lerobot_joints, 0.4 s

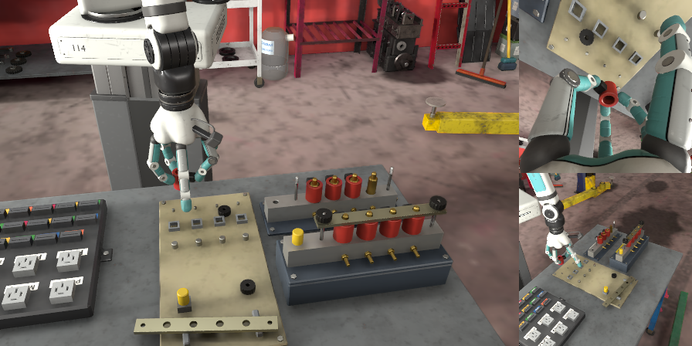R joints -34 24 141 0 15 129, 332 181 944, 0 0 -100, -9 -100 0, 39, tips 0 -27 146, 102 -33 138, 16 22 146, -17 22 146, -101 -33 139. Torso joints 804. Camera 1068 368 1477, -81 -5 -58, -6 100 1
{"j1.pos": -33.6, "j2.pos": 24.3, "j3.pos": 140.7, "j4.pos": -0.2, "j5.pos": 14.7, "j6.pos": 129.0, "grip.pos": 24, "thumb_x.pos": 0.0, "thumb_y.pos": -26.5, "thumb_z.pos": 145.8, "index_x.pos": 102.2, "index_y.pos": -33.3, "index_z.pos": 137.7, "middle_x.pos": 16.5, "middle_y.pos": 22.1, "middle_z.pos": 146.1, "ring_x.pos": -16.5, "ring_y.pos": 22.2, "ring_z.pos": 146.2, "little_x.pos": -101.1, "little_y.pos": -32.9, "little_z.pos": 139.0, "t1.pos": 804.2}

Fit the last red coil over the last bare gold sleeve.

{"j1.pos": -47.0, "j2.pos": 18.1, "j3.pos": 131.3, "j4.pos": 0.1, "j5.pos": 30.6, "j6.pos": 111.4, "grip.pos": 15, "thumb_x.pos": 0.0, "thumb_y.pos": -19.2, "thumb_z.pos": 142.6, "index_x.pos": 91.6, "index_y.pos": -30.1, "index_z.pos": 143.9, "middle_x.pos": 11.6, "middle_y.pos": 16.2, "middle_z.pos": 143.1, "ring_x.pos": -12.0, "ring_y.pos": 16.3, "ring_z.pos": 143.6, "little_x.pos": -99.8, "little_y.pos": -31.9, "little_z.pos": 140.3, "t1.pos": 804.2}
